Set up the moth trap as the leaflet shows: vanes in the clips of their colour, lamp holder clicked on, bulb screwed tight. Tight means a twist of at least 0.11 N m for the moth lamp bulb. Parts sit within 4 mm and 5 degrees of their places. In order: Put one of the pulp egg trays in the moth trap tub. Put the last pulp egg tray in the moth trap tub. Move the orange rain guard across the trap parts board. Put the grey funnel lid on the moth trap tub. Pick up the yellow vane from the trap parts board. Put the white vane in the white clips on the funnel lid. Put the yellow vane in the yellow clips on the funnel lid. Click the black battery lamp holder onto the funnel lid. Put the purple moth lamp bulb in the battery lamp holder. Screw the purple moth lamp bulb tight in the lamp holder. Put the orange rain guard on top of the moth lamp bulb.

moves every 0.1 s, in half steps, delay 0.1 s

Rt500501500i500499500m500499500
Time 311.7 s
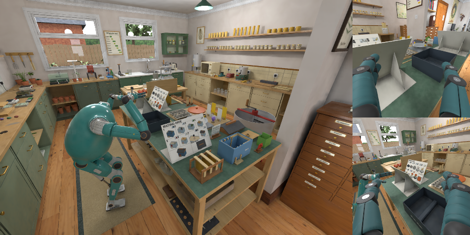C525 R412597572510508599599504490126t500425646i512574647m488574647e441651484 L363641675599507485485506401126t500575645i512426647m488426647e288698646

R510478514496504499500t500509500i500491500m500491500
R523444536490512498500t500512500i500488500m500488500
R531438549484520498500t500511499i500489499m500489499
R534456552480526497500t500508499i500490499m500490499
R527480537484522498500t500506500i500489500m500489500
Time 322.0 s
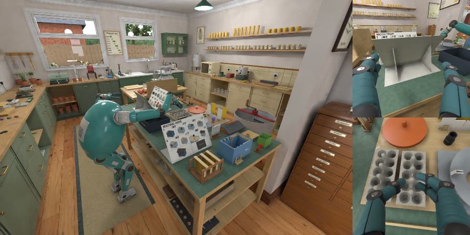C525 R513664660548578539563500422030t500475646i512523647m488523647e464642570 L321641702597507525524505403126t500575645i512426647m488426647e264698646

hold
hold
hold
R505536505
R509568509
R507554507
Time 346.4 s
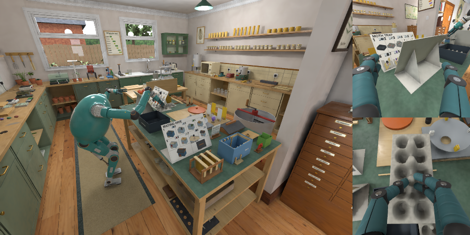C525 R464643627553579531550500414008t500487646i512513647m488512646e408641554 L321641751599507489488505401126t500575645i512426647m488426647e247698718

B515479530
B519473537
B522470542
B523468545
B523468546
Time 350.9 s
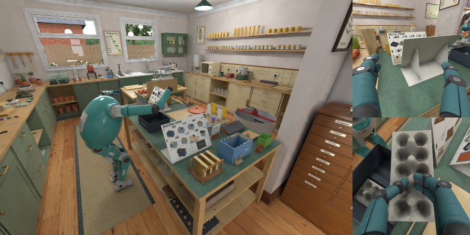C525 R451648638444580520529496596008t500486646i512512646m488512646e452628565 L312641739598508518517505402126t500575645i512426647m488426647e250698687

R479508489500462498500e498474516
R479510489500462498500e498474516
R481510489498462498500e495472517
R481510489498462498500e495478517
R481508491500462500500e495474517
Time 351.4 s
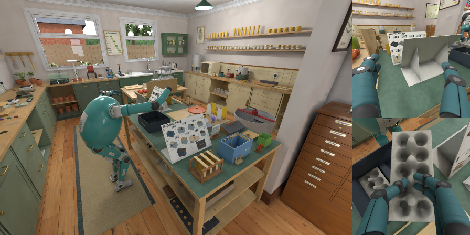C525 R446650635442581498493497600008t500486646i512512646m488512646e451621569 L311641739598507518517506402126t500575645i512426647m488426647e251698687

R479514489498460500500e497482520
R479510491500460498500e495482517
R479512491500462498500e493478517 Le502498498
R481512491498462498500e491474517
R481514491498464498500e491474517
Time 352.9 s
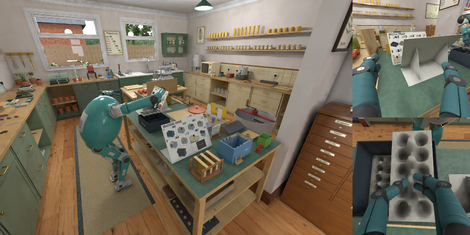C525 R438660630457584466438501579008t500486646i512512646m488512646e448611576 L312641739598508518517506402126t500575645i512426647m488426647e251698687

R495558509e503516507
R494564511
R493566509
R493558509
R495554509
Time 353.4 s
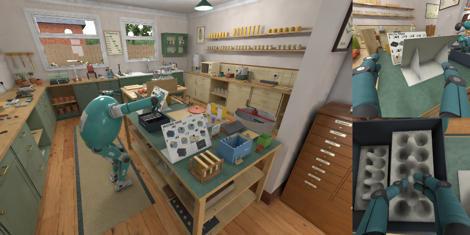C525 R436676632459584466438502579008t500486646i512512646m488512646e449617579 L311641739598507518517505402126t500575645i512426647m488426647e251698687

R495546507
R497534506
R497526506
R497524504e499504506
R498520502
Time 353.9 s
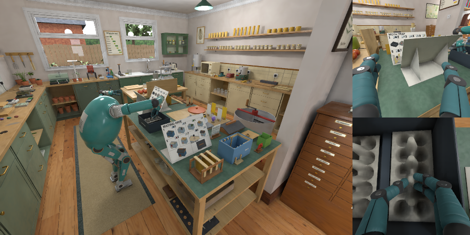C525 R434686634459584466438502579008t500486646i512512646m488512646e449622581 L311641739598507518517506402126t500575645i512426647m488426647e251698687

R500514502
R500508502
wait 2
Rt500506498i500493498m500498500
Rt500502499i500498499m500499500
Rt500499500i500501500m500501500
Rt500498500i500502500m500503500
Rt500497500i500503500m500504500
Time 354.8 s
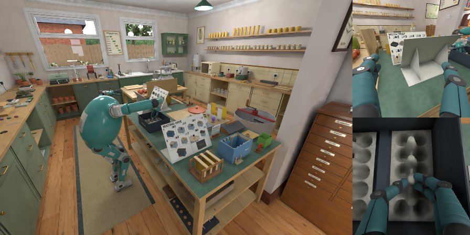C525 R434687634459584466438502579011t500485646i512513646m488512646e449622581 L311641739598507518517505402126t500575645i512426647m488426647e251698687

Rt500496500i500504500m500505500
Rt500494500i500506500m500505500
Rt500496500i500504501
Rm500503501
hold
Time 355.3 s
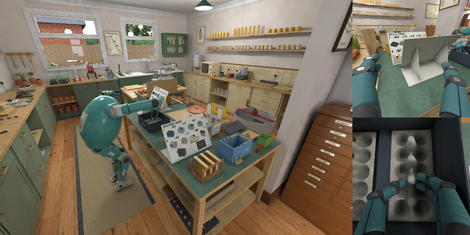C525 R434687634459584466438502579023t500479646i512520647m488519646e449622581 L311641739598507518517506402126t500575645i512426647m488426647e251698687

R500496500
R500480500
R500462500
R500446500
R500436500
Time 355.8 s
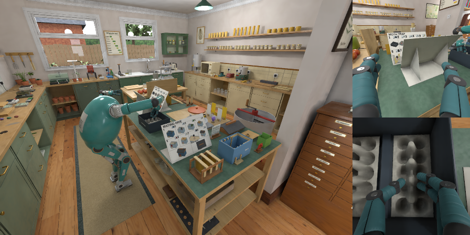C525 R434680634459585466438502579024t500479646i512520647m488520647e449619580 L311641739598507518517506402126t500575645i512426647m488426647e251698687

R498430500
R498432500e492464499
R500432500
R500436500 L501494504
R500450500 L511476518498494502500
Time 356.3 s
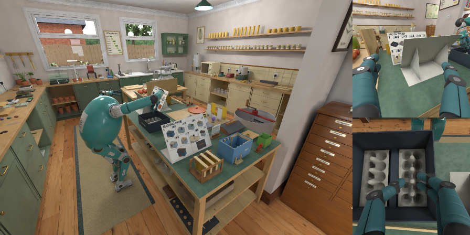C525 R434662634459585466438502579024t500479646i512520647m488520647e447611580 L312641740598507518517506402126t500575645i512426647m488426647e251698688

R500470500 L523458532495486503500t500496500i500504500m500504500
R500486500 L533440546493480505500t500488500i500512500m500512500
L538430555491476507500t500488500i500512500m500512500
L543426559491470509500t500490500i500511500m500511500
L547430560491468509500t500493500i500511500m500511500
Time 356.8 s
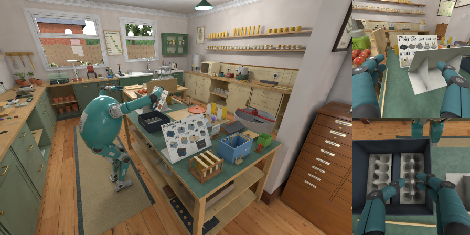C525 R434657634459585466438502579024t500479646i512520647m488520647e447609580 L321625753592515535536500407105t500562646i512439647m488439647e246681703

L547438560489466506500t500495500i500511500m500511500
L546446558489466508500t500495500i500511500m500511500
L545456551489466508500t500494500i500511500m500511500
L545466548489464508500t500492500i500511500m500511500
L544478545489464508500t500491500i500511500m500511500
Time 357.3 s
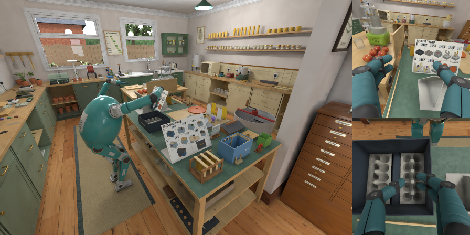C525 R434657634459585466438502579024t500479646i512520647m488520647e447609580 L333612768576527559563495422079t500553646i512456647m488456647e246654717

L542486541489464508500t500491500i500512500m500512500
L541496537487466508500t500491500i500506500m500506500
L541502533486466510500t500492500i500505500m500505500
L540510530488466510500t500492500i500504500m500504500
L538516526489466508500t500500499i500502499m500502499
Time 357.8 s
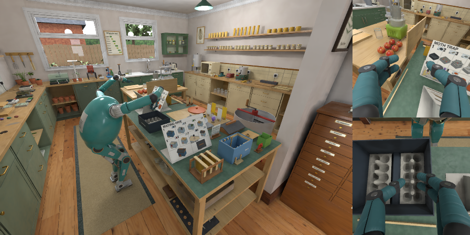C525 R434657634459585466438502579024t500479646i512520647m488520647e447609580 L343611777553540575583494444057t500541646i512467647m488467647e251634722

L537522524489466508500t500491498i500509498m500509498
L535528522488466510500t500496500i500501500m500501500
L535532520489466508500t500495500
L534534517489468508500t500496500i500501500m500501500
L526530514491474507500t500498500i500499500m500499500
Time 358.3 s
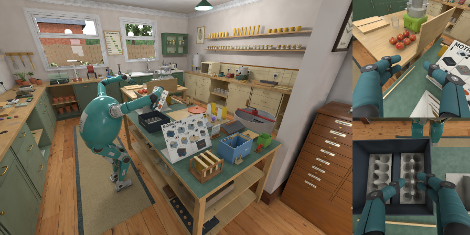C525 R434657634459585466438502579024t500479646i512520647m488520647e447609580 L353619784521553582597498476045t500533645i512471646m488471646e269601721

L519522509493482505500
L510512504495490503500
hold
L500502500
hold
B500500499
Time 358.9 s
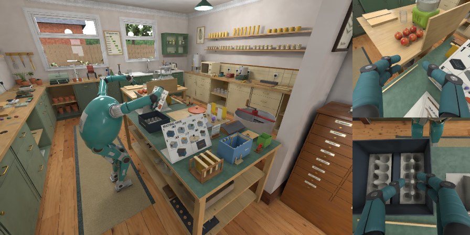C525 R434657634459585466438502579024t500479646i512520647m488520647e447609580 L355622785512556582599500485045t500532645i512470646m488470646e276594719

B499499492
B497497480
B496494466
B494492453
B493491442
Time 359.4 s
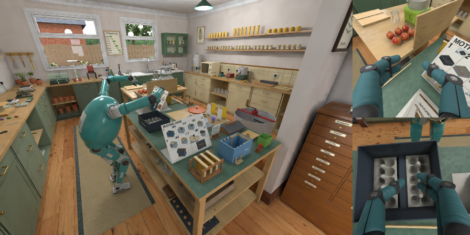C525 R438657620456585470446502584024t500479646i512520647m488520647e445609565 L373622778520556581597500476045t500532645i512470646m488470646e288595720

B492489434
B491488429
B490488427
B490488428
B491489431
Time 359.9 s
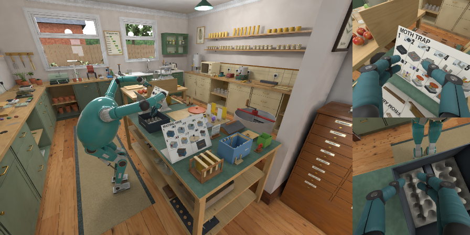C525 R439657579450585482470502595024t500479646i512520647m488520647e432609524 L419622749540556573587500451045t500532645i512470646m488470646e321594715

B492490438
L500500502 B494492447
B495494460
B497496473
B499497486
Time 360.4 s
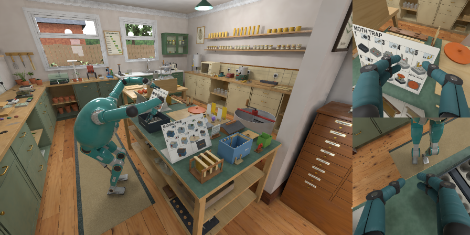C525 R434657552447585492488502599024t500479646i512520647m488520647e417609500 L445622723553556564577500436045t500532645i512470646m488470646e343594707

B501499493
B504500488
B508500475
B512499462
B516498452
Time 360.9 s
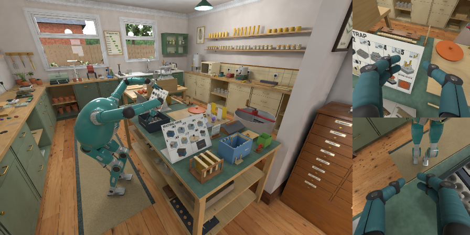C525 R435657544447585496495502600024t500479646i512520647m488520647e414609492 L458622713558556560572500431045t500532645i512470646m488470646e355595705

B519497443
B521497435
B523497429
B524496425
B525496423
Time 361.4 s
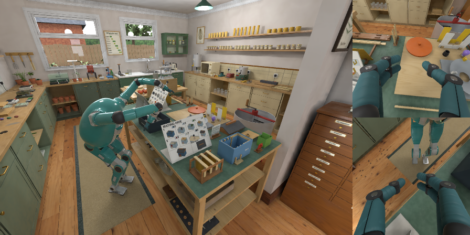C525 R434657513448585509520502598024t500479646i512520647m488520647e401609469 L499622672570556544553500415045t500532645i512470646m488470646e397594689

B525496423
B525497425
B523497430
B521497435
B518497443
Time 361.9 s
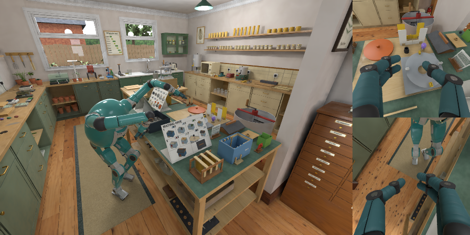C525 R425658482452585523546502589024t500479646i512520647m488520647e380609448 L530622616580556523528500404045t500532645i512470646m488470646e437594661

B516498451
B512499462
B509499473
B505499485
hold
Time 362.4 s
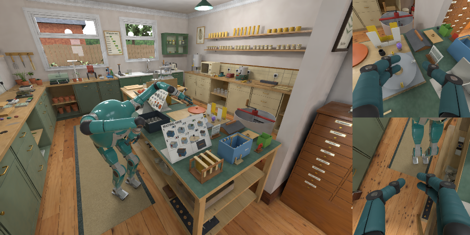C525 R417658468455585529558502582024t500479646i512520647m488520647e369609440 L539622587582556512515500401045t500532645i512470646m488470646e452594644

hold
hold
hold
hold
hold
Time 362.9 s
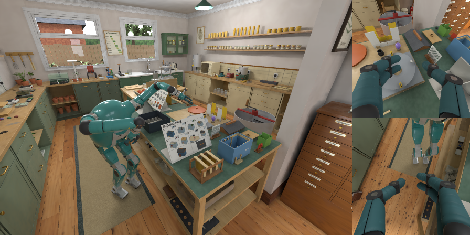C525 R417657468455585529557502582024t500479646i512520647m488520647e369609440 L539622588582556512515500401045t500532645i512470646m488470646e452595644

hold
hold
Le494490497
Le489480494
Le485474492
Le483472489
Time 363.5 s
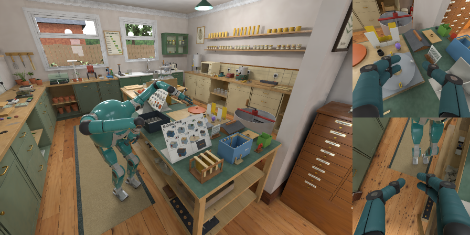C525 R417657468455585529557502582024t500479646i512520647m488520647e369609440 L539622588582556512515500401045t500532645i512470646m488470646e450591643

Le482470487
Le478466484
Le477464480
Le475462478
L501496516
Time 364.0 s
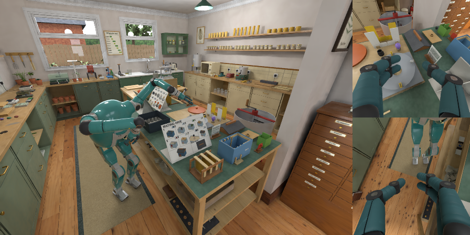C525 R417657468455585529557502582024t500479646i512520647m488520647e369609440 L539622588582556512515500401045t500532645i512470646m488470646e444582639

L507488544
L517488572502498500500
L524486591502496498500
L531488600502496498500
L537494601504496499500
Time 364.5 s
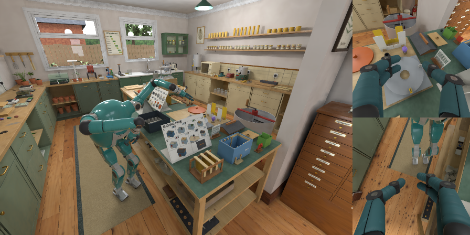C525 R417657468455585529557502582024t500479646i512520647m488520647e369609440 L544619607582555514516501401045t500532645i512470646m488470646e444591652

L541502600506496499500
L545508598506494499500
L545512598505494497500
L546516596505494497500
L546518594507492497500
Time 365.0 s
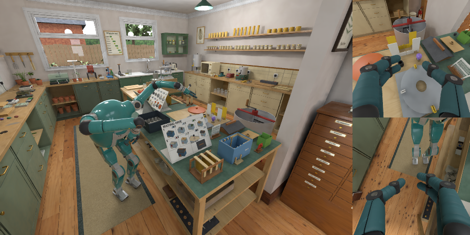C525 R417657468455585529557502582024t500479646i512520647m488520647e369609440 L556621634582553520520505402045t500532645i512470646m488470646e443596659

L546526592507492497500
L546530592507492497500
L545534590507492497500
L542540592507492497500
L539544589507492497500
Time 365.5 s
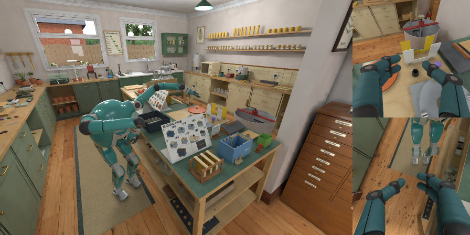C525 R417657468455585529557502582024t500479646i512520647m488520647e369609440 L569630659582550529527511404045t500532645i512470646m488470646e448604659

L535548586509492495500
L533552588509490495500
L527556585509490495500
L522562582509490495500
L514568581511488496500
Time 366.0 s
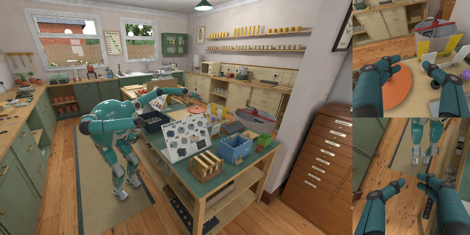C525 R417657468455585529557502582024t500479646i512520647m488520647e369609440 L576643681580545538535516408045t500532645i512470646m488470646e454616659

L508572578511488496500
L499578573511488496500
L489582569511488496500
L480582566511488496500
L472584560511486496500
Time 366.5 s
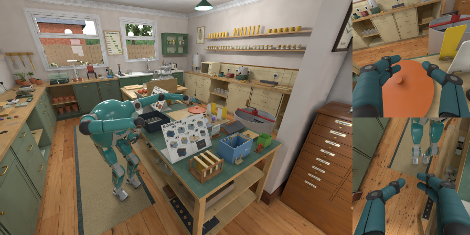C525 R417657468455585529557502582024t500479646i512520647m488520647e369609440 L576664701577538551545523414045t500532645i512470646m488470646e458631659

L468576548509488495500
L473558532507492497500
L481536519504494499500
L491516509
hold
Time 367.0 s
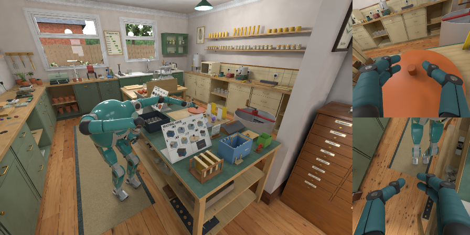C525 R417657468455585529557502582024t500479646i512520647m488520647e369609440 L569679712574532559553528420045t500532645i512470646m488470646e456640661

hold
hold
L505514505t500499500i500501500m500501500
L511528510t500494499i500504499m500504499
L513532510t500498500i500501500m500501500
L511526510t500494499i500505500m500505500
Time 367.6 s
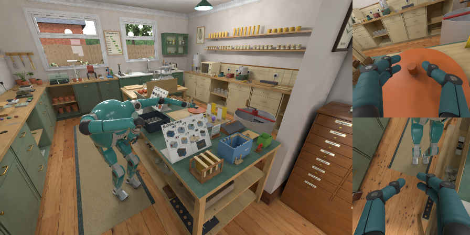C525 R417657468455585529557502582024t500479646i512520647m488520647e369609440 L571683713574533559553527420040t500529645i512472646m488472646e459646657

L511524510t500501501i500500501m500500501
L509522505
L506514501
Lt500501500i500499500m500499500
hold
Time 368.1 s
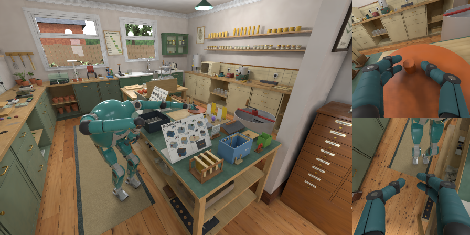C525 R417657468455585529557502582024t500479646i512520647m488520647e369609440 L573688715574533559553528420039t500529646i512473647m488473647e464653648

Lt500495500i500505500m500505500
Lt500488500i500512500m500512500
Lt500488500i500512500m500512500
Lt500496500i500502500m500502500
Lt500498499i500501499m500502499
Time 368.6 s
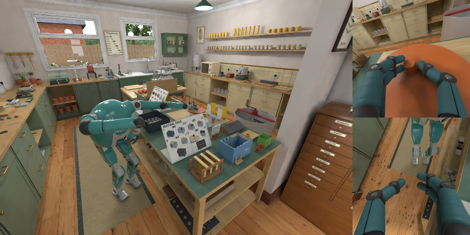C525 R417657468455585529557502582024t500479646i512520647m488520647e369609440 L573688715574533559553528420020t500519646i512483647m488481647e464653648

Lt500494497i500504498m500506497
Lt500489495i500508497m500510496
hold
Lt500489496i500506498m500511497
hold
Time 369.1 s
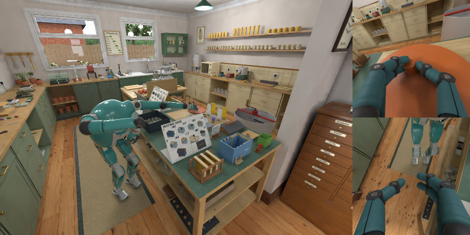C525 R417657468455585529557502582024t500479646i512520647m488520647e369609440 L573688715574533559553528420015t500517644i512489644m488481646e464653648

Lm500512497
L500496500m500514496
L500484500
L500470500
L498462500
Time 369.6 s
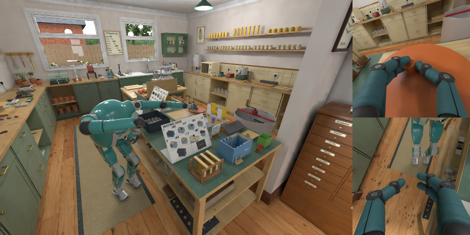C525 R417657468455585529557502582024t500479646i512520647m488520647e369609440 L573685715574533559553528420014t500516644i512490644m488480647e462650651

L498456500
L500448502
L500446502
L500464500
hold
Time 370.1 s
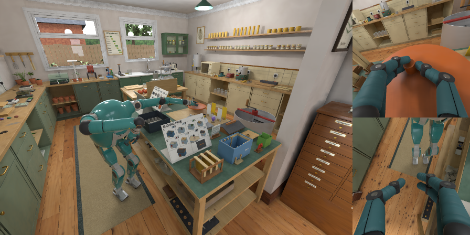C525 R417657468455585529557502582024t500479646i512520647m488520647e369609440 L573673715573533560553528420014t500516644i512490644m488480647e460641656

hold
hold
L482482485500492500500
L462466470502484500500
L444458455502474500500
L432466443502466502500i500501500m500515495
